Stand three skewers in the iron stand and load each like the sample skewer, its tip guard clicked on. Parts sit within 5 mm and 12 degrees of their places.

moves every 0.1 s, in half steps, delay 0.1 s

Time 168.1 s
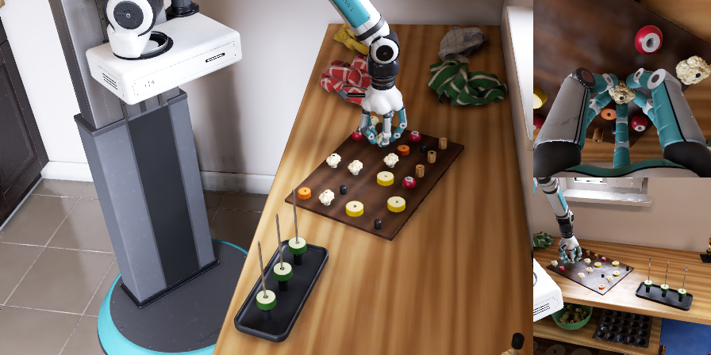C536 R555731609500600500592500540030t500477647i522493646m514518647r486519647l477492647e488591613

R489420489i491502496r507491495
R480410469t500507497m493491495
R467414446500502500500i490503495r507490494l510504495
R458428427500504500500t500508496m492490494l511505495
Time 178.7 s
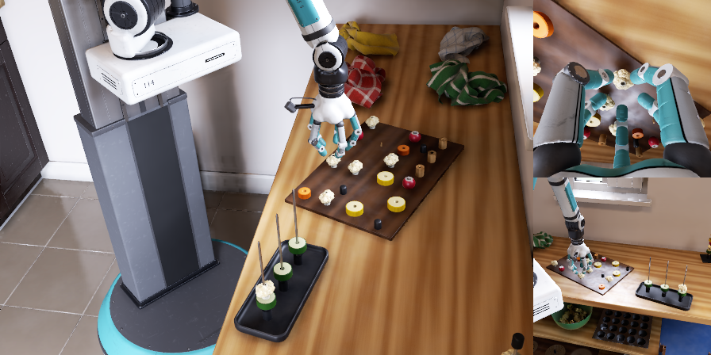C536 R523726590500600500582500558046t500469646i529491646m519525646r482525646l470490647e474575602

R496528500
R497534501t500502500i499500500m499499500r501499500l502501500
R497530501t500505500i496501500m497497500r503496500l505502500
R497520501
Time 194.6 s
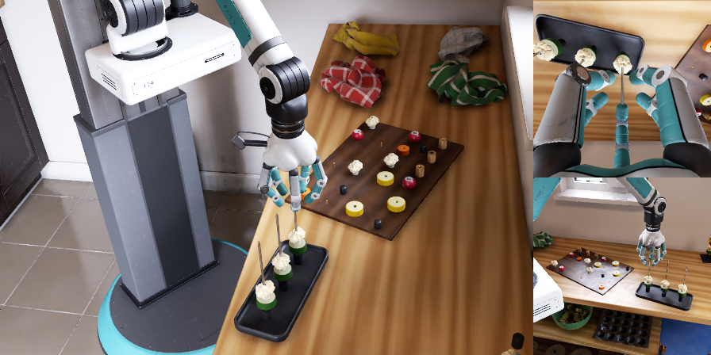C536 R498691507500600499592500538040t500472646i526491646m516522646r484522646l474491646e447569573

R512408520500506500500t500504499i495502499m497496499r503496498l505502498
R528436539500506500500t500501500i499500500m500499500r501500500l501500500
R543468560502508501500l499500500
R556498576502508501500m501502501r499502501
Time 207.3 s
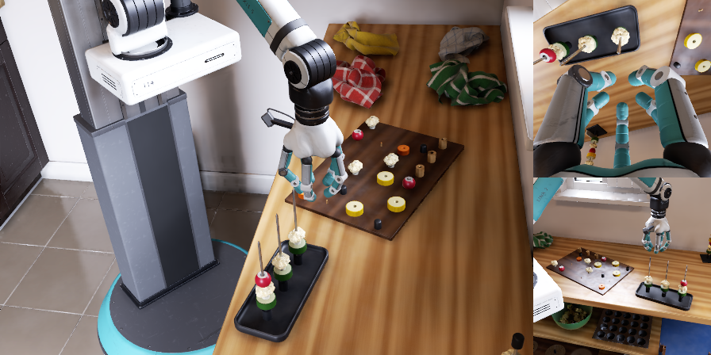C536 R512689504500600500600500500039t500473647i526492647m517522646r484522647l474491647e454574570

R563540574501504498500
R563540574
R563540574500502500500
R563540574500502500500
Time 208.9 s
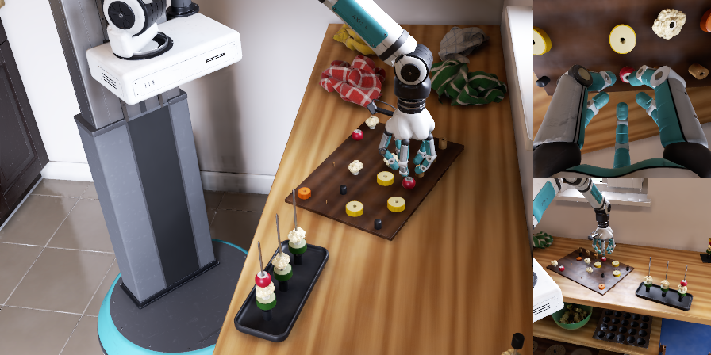C536 R565724563500600500600500494039t500473647i526492647m517522646r484522647l474491647e488599591

hold
R497500501
hold
hold
hold
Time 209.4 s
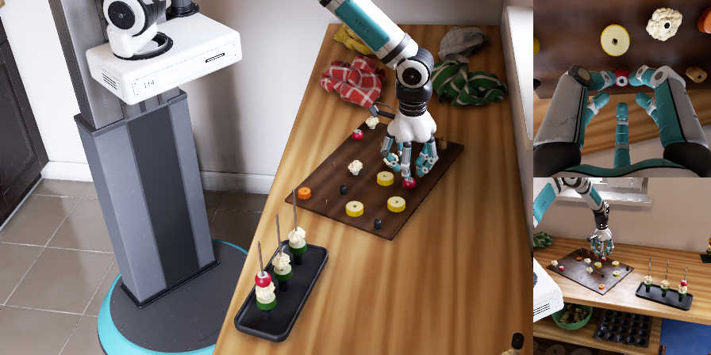C536 R565726564500600500600500494039t500473647i526492647m517522646r484522647l474491647e489600591

hold
R496496499
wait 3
R497508501
R496520500
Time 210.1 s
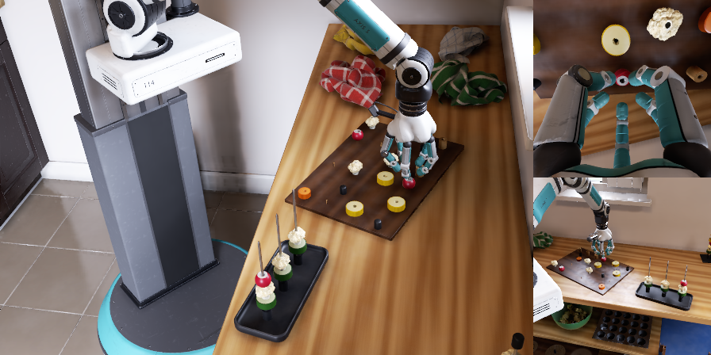C536 R565726564500600500600500494039t500473647i526492647m517522646r484522647l474491647e489601591

R496536500
R498546499t500502500i498501500m499499500r501498500l502501500
R498542499t500505500i495502500m497496500r503495500l505502500
R497528501t500505500l505502500
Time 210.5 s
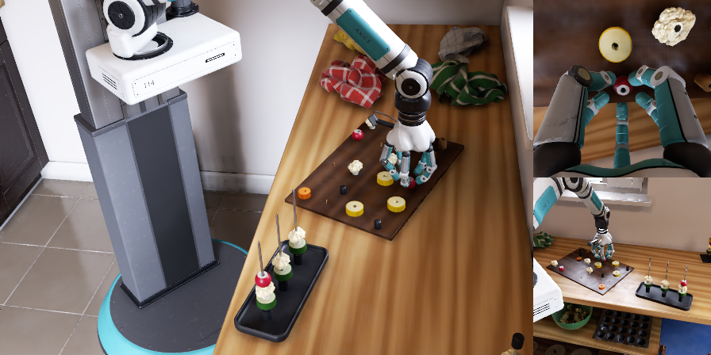C536 R565734564500600500600500494037t500474647i525492647m516522647r485521647l475491647e491607590

Rt500505500i495501500m497496500r504495500l506502500
R497500501t500505500i495501500m497496500r504495500l506502500
Rt500505500i495501500m497496500r504495500l506502500
Rt500502500i498501500m499499500r502498499l502501499
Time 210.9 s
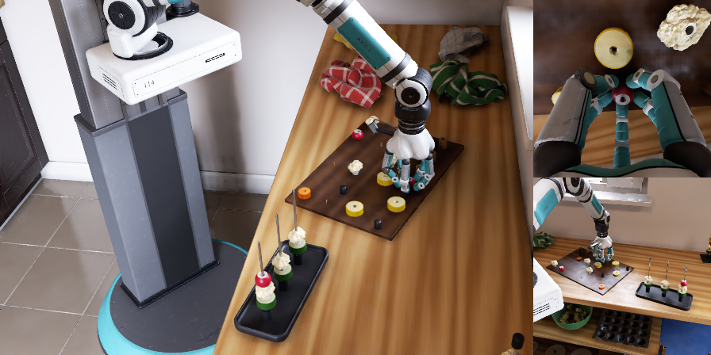C536 R565737564500600500600500494027t500480647i521493647m514518647r488517648l480493648e491608590

Rt500504498i494502497m496496497r504494496l507502496
Rt500507496i489504494m493492494r507490493l511504493
Rt500509495i486504492m491489493r509488492l514505492
R497486501l513505493
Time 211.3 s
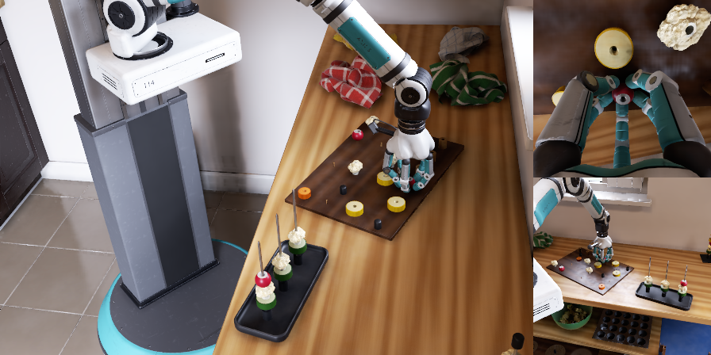C536 R565737564500600500600500494024t500481647i520494647m513517646r488516647l481494647e491608590

R494470498i487504493m492490494
R485454488
R473444476
R452442458500498500500
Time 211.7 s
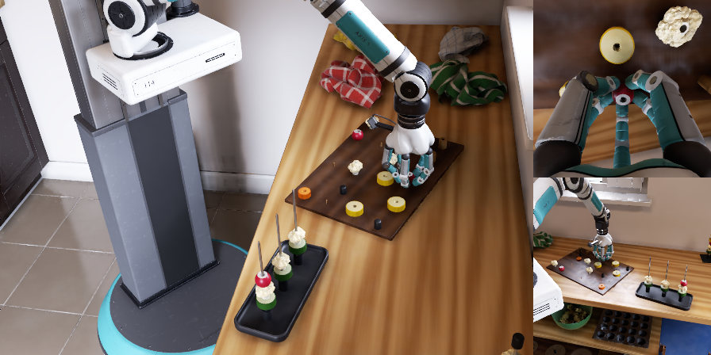C536 R563730562500600500600500494024t500481647i520494647m513517646r488516647l482494647e488601589

R435444440500496500500
R426446430500494500500
R426448430499492502500
R426448430499490502500
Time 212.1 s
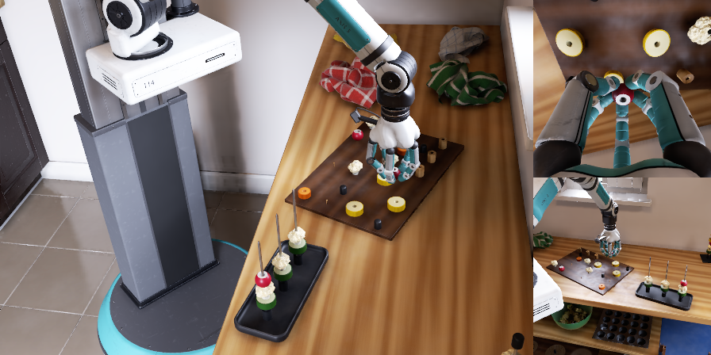C536 R550719549501600500600499497024t500481647i520494647m513517646r488516647l482494647e478589583

R426448430502492501500
R426446430502492501500
R426448432499492502500
R426448432499492502500
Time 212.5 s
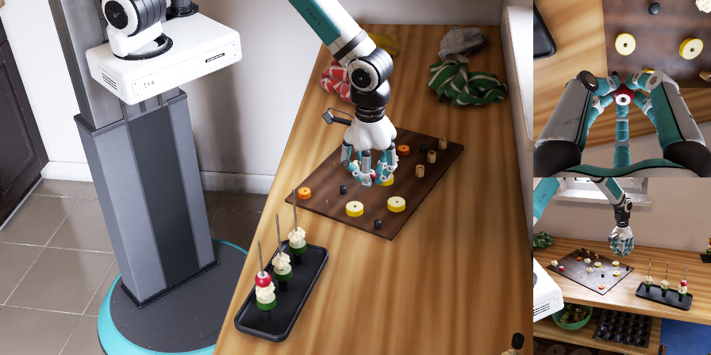C536 R535708534500600501600500504024t500481647i520494647m513517646r488516647l482494647e468580578

R426448430500492500500
R426448430500490500500
R426448430499490502500
R426448430499492502500
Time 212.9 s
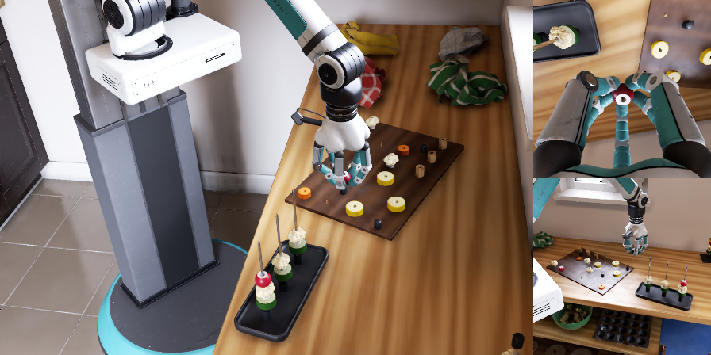C536 R519697518500600501599500511024t500481647i520494647m513517646r488516647l482494647e457574574

R428448431500492500500
R428448433500492500500
R426448432499492502500
R426454430497494501500
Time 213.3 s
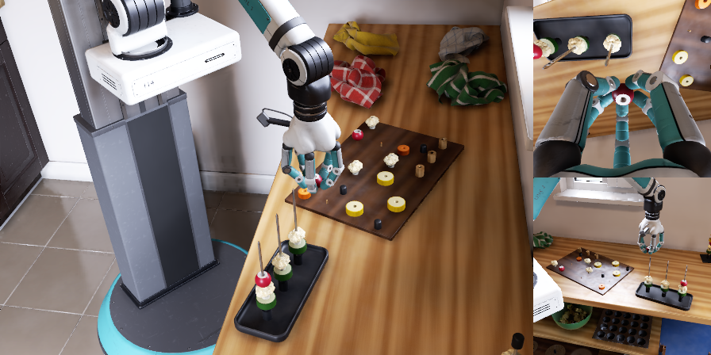C536 R504686503500600501599500517024t500481647i520494647m513517646r488516647l482494647e448571571

R429466434500496500500i487503493m492491494l512506494
R443492448500498500500
R459518462
R476530478
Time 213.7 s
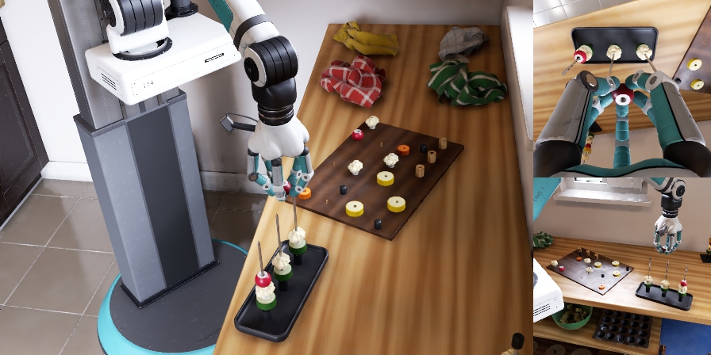C536 R491682490500600501598500520024t500481647i520494647m513517646r488516647l481494647e444572566

R490526492
R496516500
hold
hold
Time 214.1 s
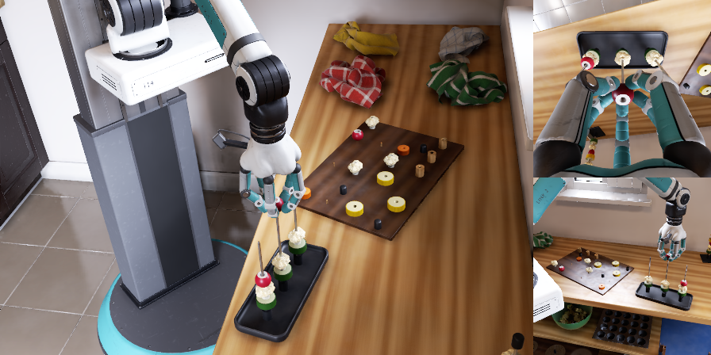C536 R489687488500600500598500520024t500481647i520494647m513517646r489516647l481494647e444573564

hold
hold
hold
R499498502
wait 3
R497508501t500507496i488503494m492492494r508489493l511505494
R498518499i489503494m492493495r507490494
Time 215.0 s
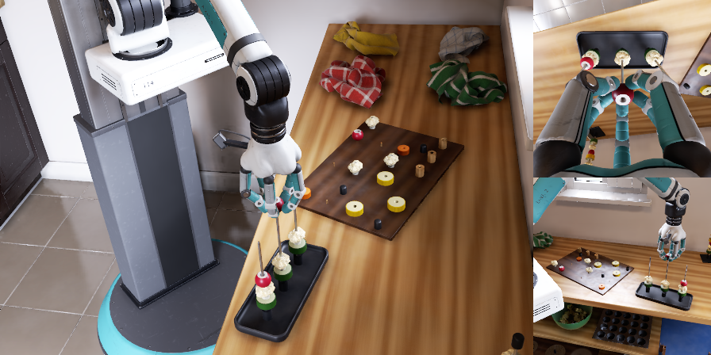C536 R489687488500600500598500520024t500481647i520494647m513517646r488516647l481494647e444574564

R498528499t500506496l510504494
R497536501t500506497l510504495
R497554503i490502495m493493496r507491494
R497572501
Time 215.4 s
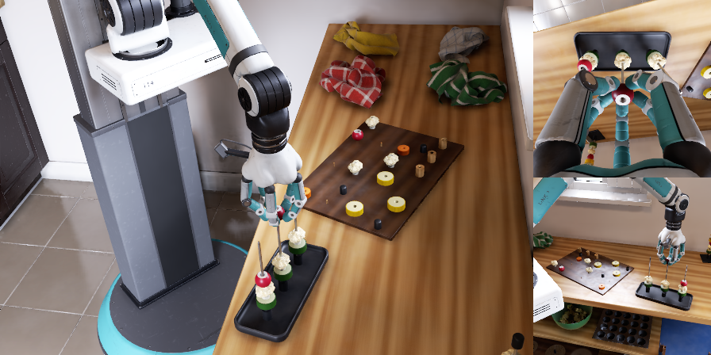C536 R489694488500600500598500520024t500481646i520494646m513517646r488516647l481494647e446577561

R497584501
R498580499l509505495
R497558501
R497536501t500504498i493502497m495495497r505493496l507503497
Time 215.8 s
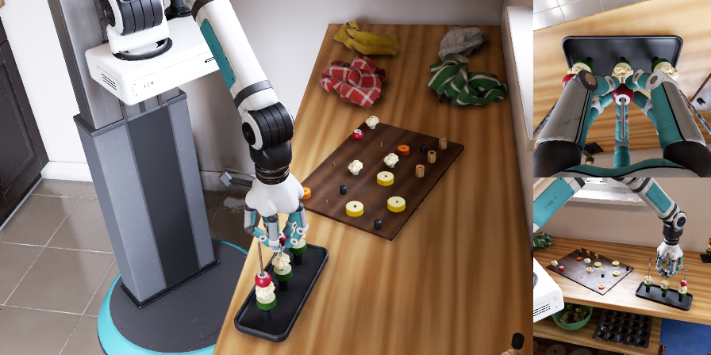C536 R489711488500600501598500520024t500481646i520494646m513517646r488516647l481494647e449585556

R497516501t500501499i497501499m498498499r502498499l503501499
R499504502t500499500i501500500m500501500r499500500l500499500
R499498502r500501500l499500500
Rt500499500m500501500r500501500
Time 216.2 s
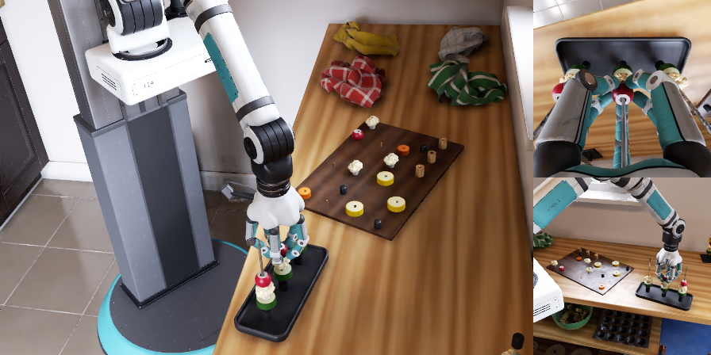C536 R490715488500600500598500520027t500479646i521494647m513518647r487517648l480493648e450586555

Rt500499500i501499500m501501500r500501500l499500500
R497498501t500497500i503499500m502502500r498502500l497499500
Rt500495500i505498500m503504500r497505499l494498499
Ri504499500r497504499l495499499
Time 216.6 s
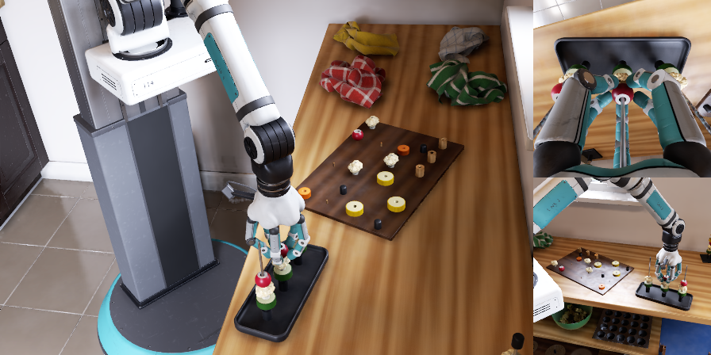C536 R489715488500600500598500520032t500477646i523493647m515520647r486519647l477492647e450586555

R497496501t500499500i500499500m500501500r499501499l499500499
R497486501t500498500i501499500m501501500r499502500l498500500
R497470501m500500499
R497444501
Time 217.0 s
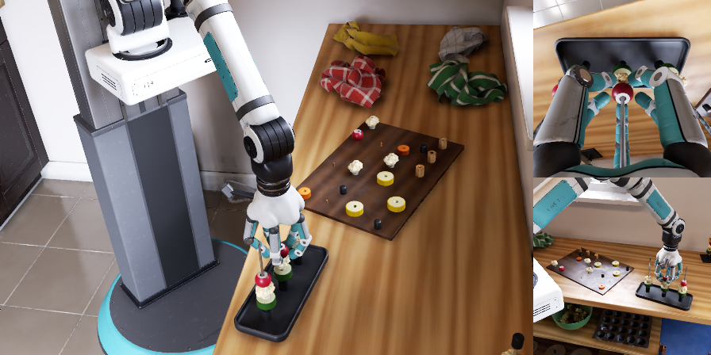C536 R489713488500600500598500520037t500474646i525492647m516522647r484521647l475492647e449584556

R497422501500498500500i501500500
R498402499500496500500
R499394502500496500500m500500501
R502394507500492500500
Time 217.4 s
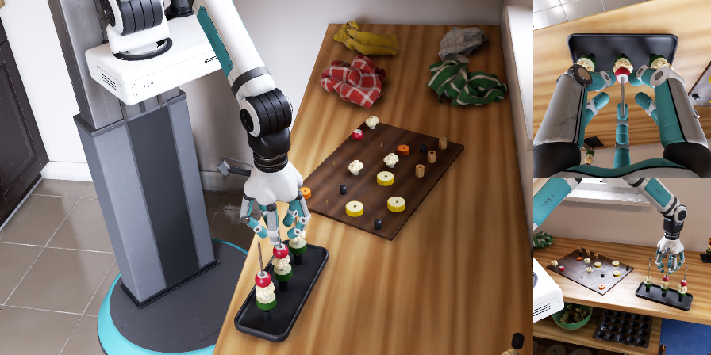C536 R489696488500600500598500521039t500473646i526491647m516522646r484523647l474492647e445575563

R506402517500490500500
R513426537502490501500
R521454562502490501500
R532486583500488500500
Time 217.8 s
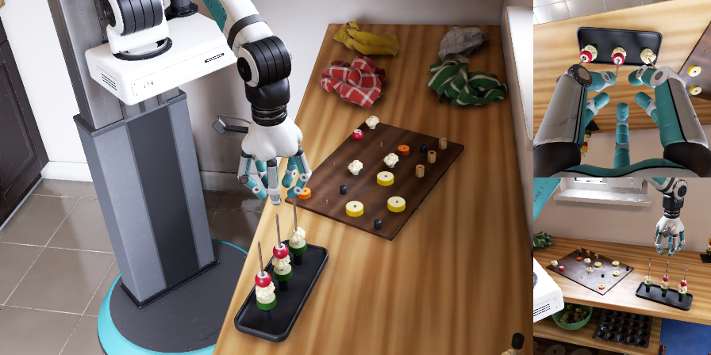C536 R492677494500600500596500528039t500473646i526491647m516522647r484523647l474492647e443567572

R536510594500486500500
R537526596500486500500
R536534596501486498500
R536538596503486499500
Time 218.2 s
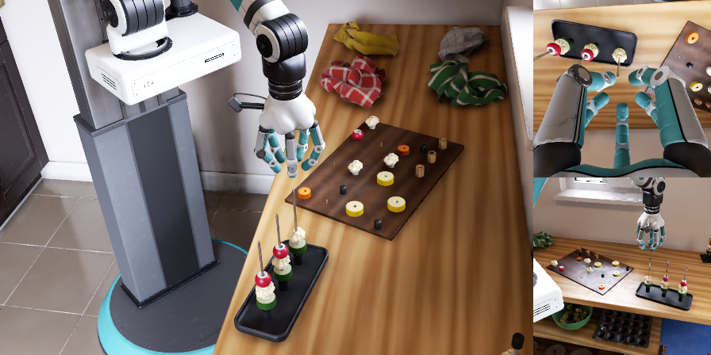C536 R500680514500600499593501538039t500473646i526491647m516522647r484523647l474492647e444563581

R536536596502486501500
R536536594500486500500
R536536596501486498500
R534538595501486498500
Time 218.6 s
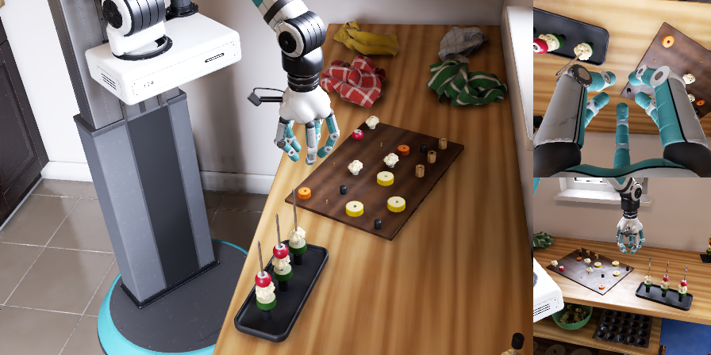C536 R508689534500600500588501547039t500473646i526491647m516522647r484523647l474492647e449562587

R534536593500486500500
R534536593502486501500
R536536596503486499500
R536536596501486498500
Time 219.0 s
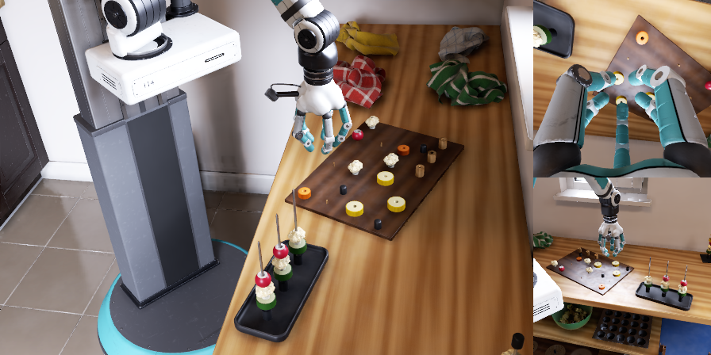C536 R516697555499600500583501556039t500473646i526491647m516522647r484523647l474492647e455563593

R534536593501486498500
R534536593501486498500
R536536594501486498500
R536536596500488500500
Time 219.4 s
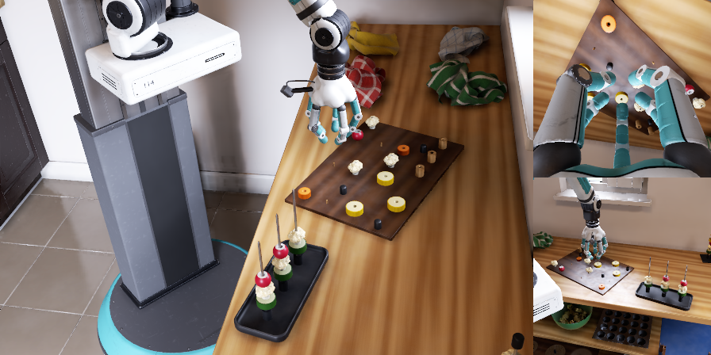C536 R524705575500600500576500565039t500473646i526491647m516522647r484523647l474492647e463566600

R536536594500488500500
R534536593503488499500
R534536593503488499500
R536536594501490498500
